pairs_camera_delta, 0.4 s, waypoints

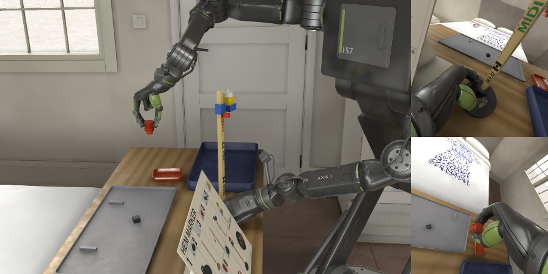R -166 -42 1392, 2 93 36, -93 -11 34, 23, tips 15 27 124, 23 64 125, 6 64 125, -10 43 56, -22 42 51. L 50 208 1364, -39 33 86, 85 -22 47, 29, tips 14 -24 124, 25 -67 125, 6 -69 125, -10 -43 56, -22 -42 51. Base. Camera 712, -3 -93 -35

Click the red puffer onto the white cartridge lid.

R: position x=+53 y=-71 z=-40 rotation rx=-0.1 ry=+5.8 rz=+1.9 grip=-15 thumb thumb_x=+0 thumb_y=+11 thumb_z=-3 index index_x=-1 index_y=-4 index_z=-1 middle middle_x=+0 middle_y=-6 middle_z=-2 ring ring_x=+0 ring_y=+0 ring_z=+0 little little_x=+0 little_y=+0 little_z=+0 | L: position x=+1 y=+2 z=+1 rotation rx=-0.1 ry=+0.1 rz=+0.0 grip=-15 thumb thumb_x=+2 thumb_y=-32 thumb_z=-11 index index_x=-2 index_y=+18 index_z=-7 middle middle_x=+0 middle_y=+15 middle_z=-5 ring ring_x=+0 ring_y=+0 ring_z=+0 little little_x=+1 little_y=+0 little_z=+0 | base forward=+0 left=+0 turn_left=+0.0
